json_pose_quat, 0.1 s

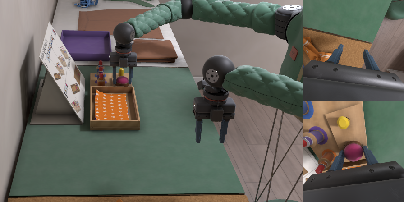R 774 -316 47, 0 0 -100, -99 12 0, 54. L 649 429 182, 0 0 -100, -99 11 0, 59. Camera 1134 1622 891, -22 -88 -43, -97 22 6
{"right": {"position": [0.774, -0.316, 0.047], "rotation": [0.002, 0.664, -0.748, 0.000], "gripper": 0.054}, "left": {"position": [0.649, 0.429, 0.182], "rotation": [0.001, 0.666, -0.746, 0.002], "gripper": 0.059}}

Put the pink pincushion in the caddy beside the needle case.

{"right": {"position": [0.774, -0.316, 0.043], "gripper": 0.047}}
